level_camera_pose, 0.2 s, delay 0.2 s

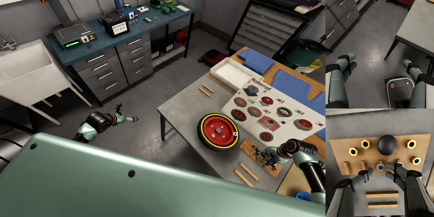R 582 758 115, 0 100 0, 64 0 -77, 26, tips 0 -22 145, 12 20 146, -12 21 147. L -211 646 343, 25 79 56, 92 0 -40, 107, tips 0 63 145, 12 -61 147, -12 -62 147. Base. Camera 797, 0 86 51, 100 0 0
R646689279500600500564500423026t500500500i500500500m500500500 L447661336525579556592500460107t500500500i500500500m500500500 B500500500

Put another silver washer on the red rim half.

R646693279500600500564500423026t500501500
